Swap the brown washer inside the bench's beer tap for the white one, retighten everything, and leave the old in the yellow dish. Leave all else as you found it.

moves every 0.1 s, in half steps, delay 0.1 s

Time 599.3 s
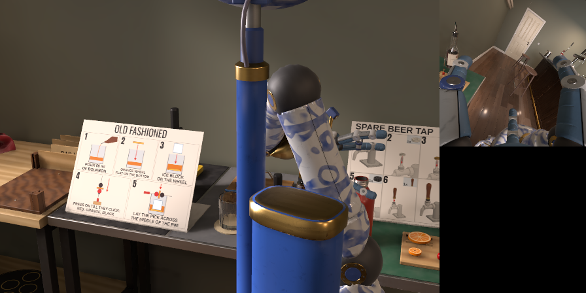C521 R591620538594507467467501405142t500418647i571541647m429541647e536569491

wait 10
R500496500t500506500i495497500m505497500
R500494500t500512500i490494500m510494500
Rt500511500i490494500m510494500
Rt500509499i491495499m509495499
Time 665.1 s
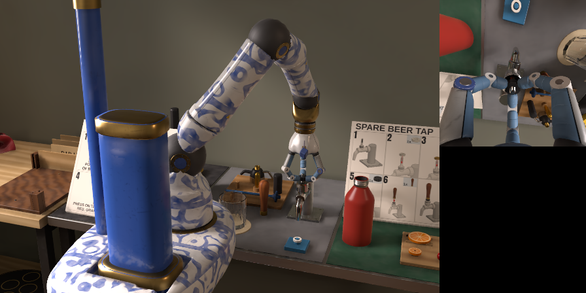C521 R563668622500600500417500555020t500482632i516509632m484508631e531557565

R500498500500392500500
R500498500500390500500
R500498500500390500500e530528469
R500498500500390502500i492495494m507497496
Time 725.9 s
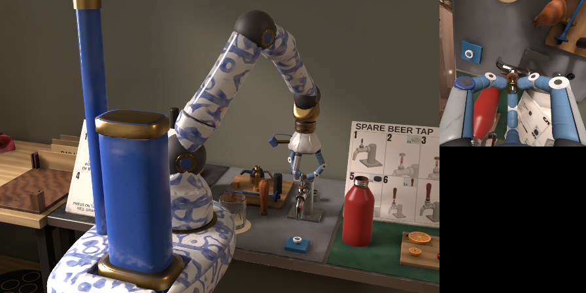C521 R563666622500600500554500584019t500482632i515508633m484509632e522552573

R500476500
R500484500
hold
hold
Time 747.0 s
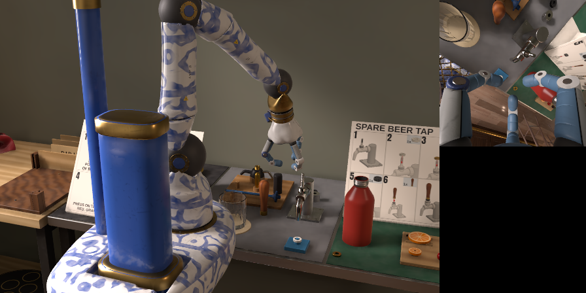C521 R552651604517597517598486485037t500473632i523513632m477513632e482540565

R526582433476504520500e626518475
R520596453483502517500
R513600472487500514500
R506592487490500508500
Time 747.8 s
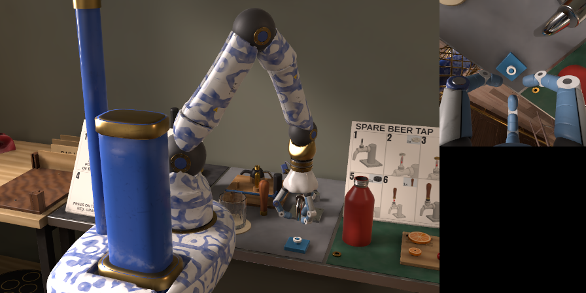C521 R556684589500600500599500485037t500473632i523513632m477513632e522551562

R500524500
R500510500
R500504500
R500502500
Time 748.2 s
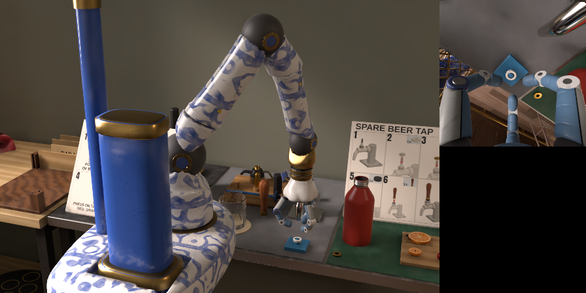C521 R556689589500600500599500485037t500473632i523513632m477513632e528554565

hold
hold
hold
R498514498
R497528495
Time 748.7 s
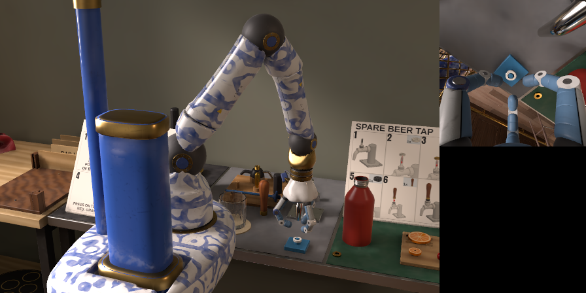C521 R556689589500600500599500485037t500473632i523513632m477513632e528554565

R495536495
R495538495
R498536498
R500530500
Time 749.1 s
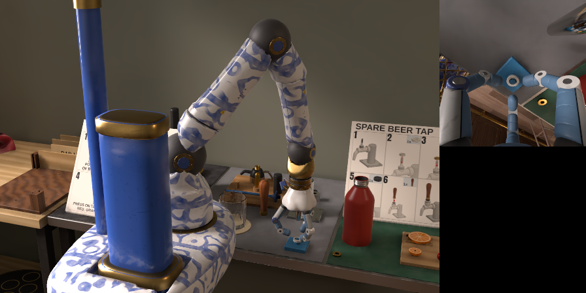C521 R555696588500600500599500485037t500473632i523513632m477513632e532558568

R500518500
hold
hold
Rt500504500i498499500m502498500
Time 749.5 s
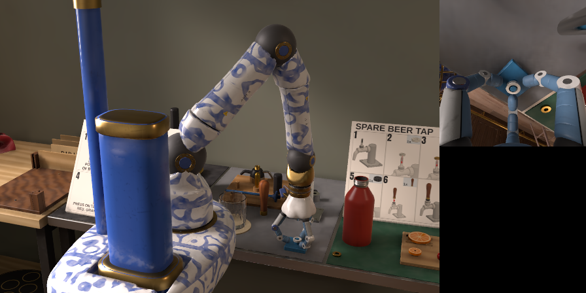C521 R555700588500600500599500485037t500473632i523513632m477513632e535561571

Rt500506500i496498500m504497500
hold
Rt500504500i496498500m504498500
Ri496498500m504498500
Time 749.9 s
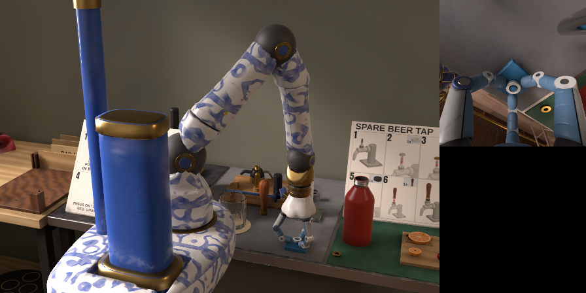C521 R555700588500600500599500485027t500479632i519512632m481511632e535561571

Rt500503500i496497500m504498500
Rt500503500i496497500m504498500
Rt500504500i496497500m504498500
Rt500499500i499500500m501500500
Rt500501498i497498497m503498497
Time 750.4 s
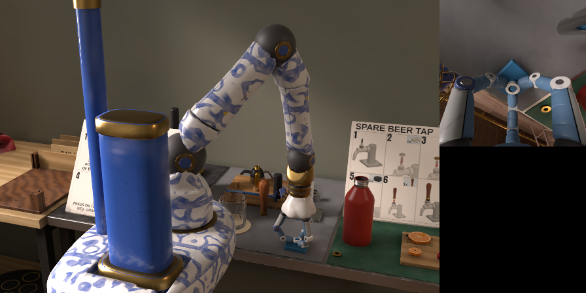C521 R555700588500600500599500485020t500482633i516509633m485509633e535561571

Rt500502497i496498496m504497496
Rt500504498i495497497m505497497
hold
hold
R500486500
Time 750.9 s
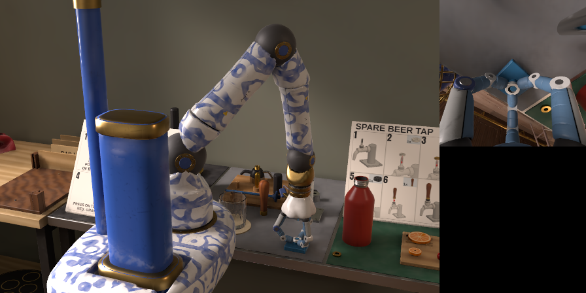C521 R555700588500600500599500485019t500482632i515509632m485508632e535561571

R500472500
R500460500500492500500e475476469
R500450502500484500500e468474462
R501432504500470500500
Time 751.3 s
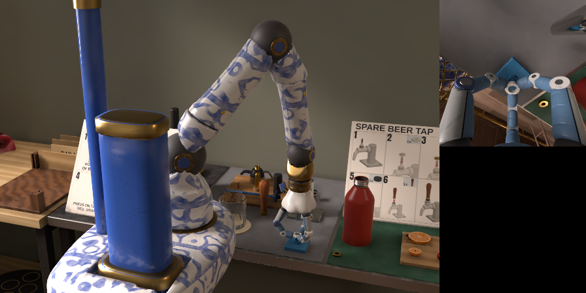C521 R555696588500600500599500487019t500482632i515509632m485508632e532558568

R501414506500458500500
R502402511500446502500
R503400517500438502500
R507402530500432502500
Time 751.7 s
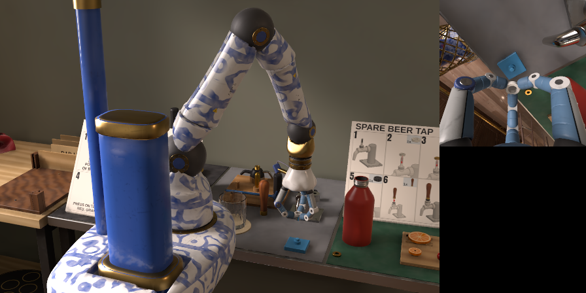C521 R556678589501600500599499515019t500482632i515509632m485508632e519550559

R509406542500430502500
R514424561500430502500e486494498
R519446580502432502500
R523474593502436502500
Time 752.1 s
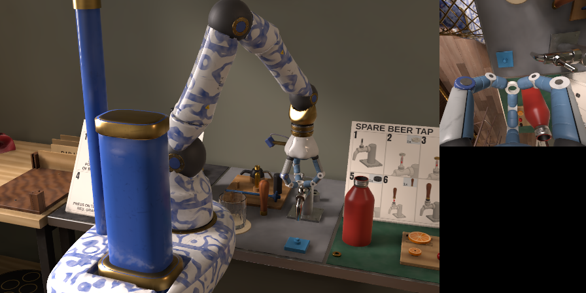C521 R557660598501600499580500561019t500482632i515509632m485508632e510545558

R522496597500442500500
R518512586500452500500
R514520569502464500500
R509524540502480500500
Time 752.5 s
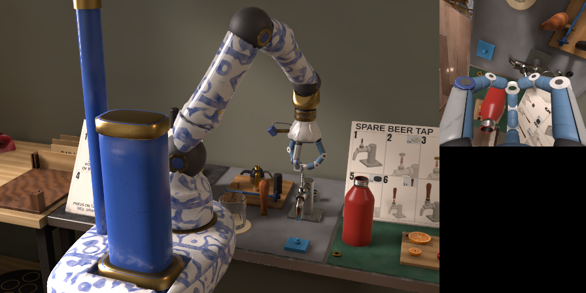C521 R562657617500600499548501588019t500482632i515509632m485508632e522551561

R504524515502492498500
R500516502
hold
R500500500500500500500
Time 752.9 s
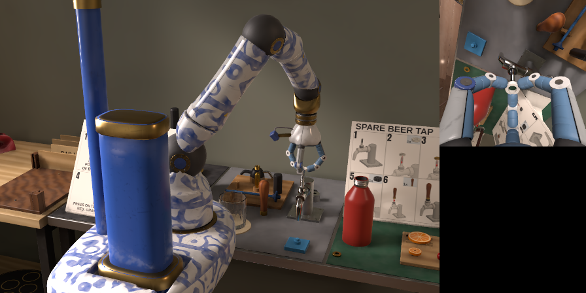C521 R563662622500600500539500592019t500482632i515509632m485508632e528555564

hold
hold
R500502500
R500504500
R500506500
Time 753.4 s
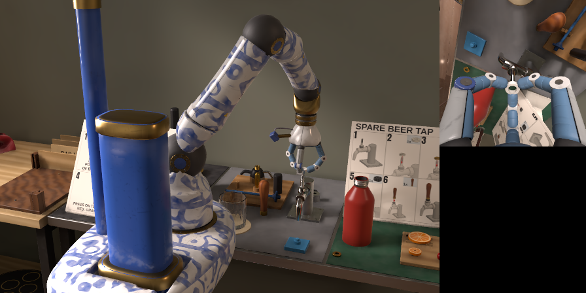C521 R563662622500600500539500592019t500482632i515509632m485508632e528555564

R500506500
R500504500
R500504500
hold
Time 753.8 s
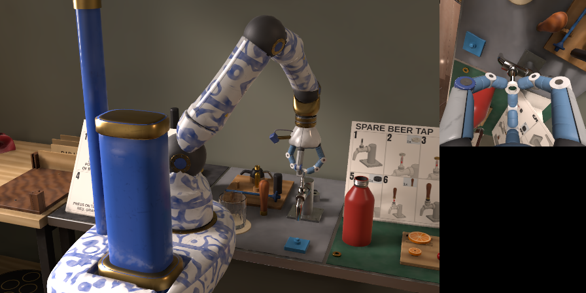C521 R563663622500600500539500592019t500482632i515509632m485508632e529555564

R500502500
R500502500
R500502500
R500502500
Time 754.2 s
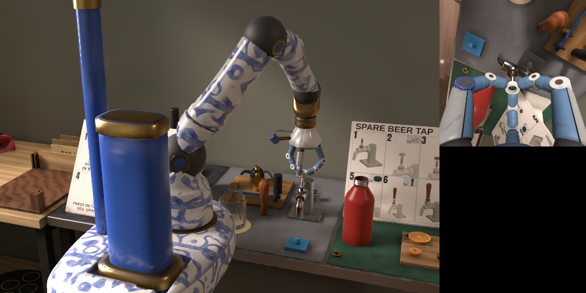C521 R563664622500600500539500592019t500482632i515509632m485508632e529555565

R500504500
R500506500
R500508500e509506497
R500510500
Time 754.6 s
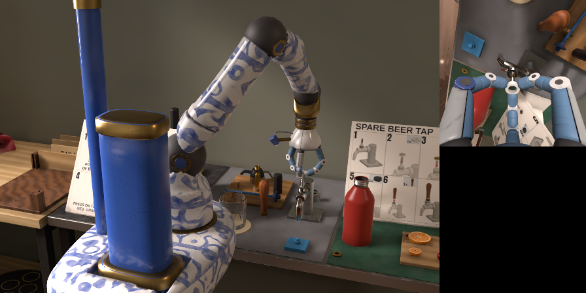C521 R563665622500600500539500592019t500482632i515509632m485508632e529556565

R500512498
R500510500
R500510500
R500510500
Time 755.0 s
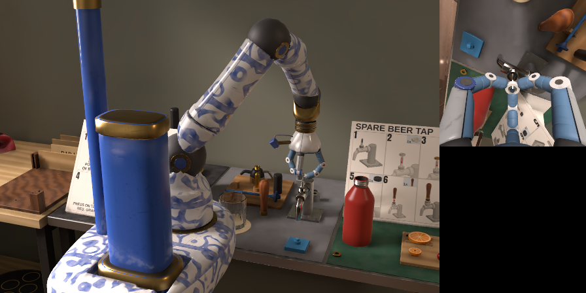C521 R563667622500600500539500592019t500482632i515509632m485508632e531557565

R500510500
R500510500
R500510500
R500510500
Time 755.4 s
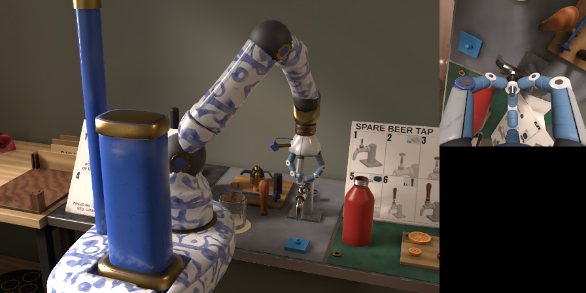C521 R563669622500600500539500592019t500482632i515509632m485508632e532558565

R500510500
R500510500
R500510500
R500510500
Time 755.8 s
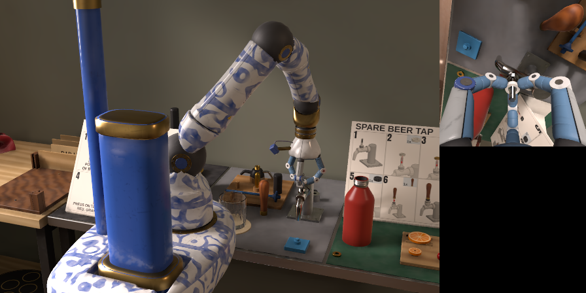C521 R563672622500600500539500592019t500482632i515509632m485508632e533559566

R500510500
R500510500
R500510500
R500508500
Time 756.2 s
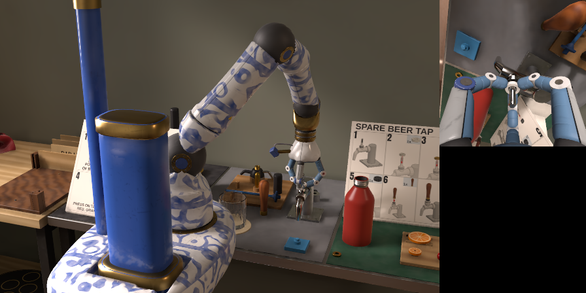C521 R563674622500600500539500592019t500482632i515509632m485508632e534560567

R500506500
R500500500
Ri497496498
hold
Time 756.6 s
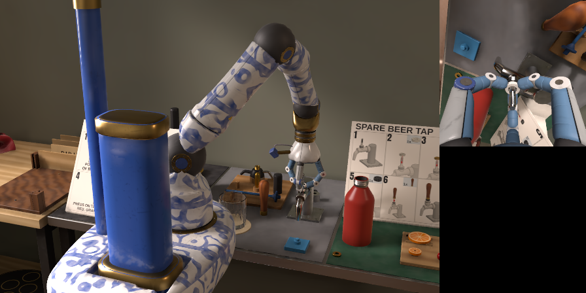C521 R563674622500600500539500592019t500482632i515509632m485508632e534560567

hold
hold
hold
Rt500501499i498499499m502498499
Rt500500499i499500500m501500500
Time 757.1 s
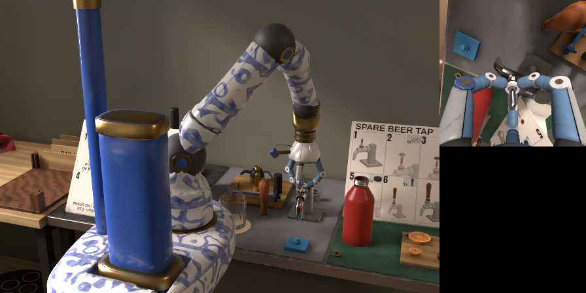C521 R563674622500600500539500592019t500482632i516508632m486508632e534560567

Rt500499500i501500500m499501500
Rt500499500i502501500m498501500
Rt500498500m498501500
Rt500497500i502502500m497501500
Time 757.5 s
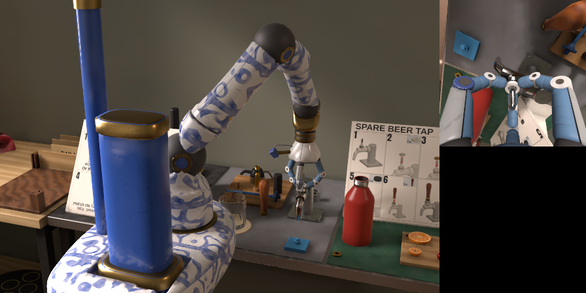C521 R563674622500600500539500592021t500480632i517508632m485509632e534560567

Rt500495500i504503500m495503500
Rt500497500
Rt500498500
hold
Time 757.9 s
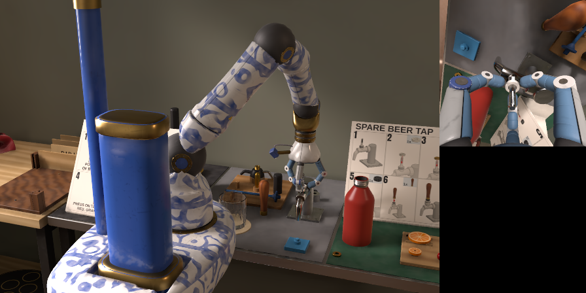C521 R563674622500600500539500592030t500476632i520511632m480511632e534560567

R500490500
R500474500
R500458500
R500444500
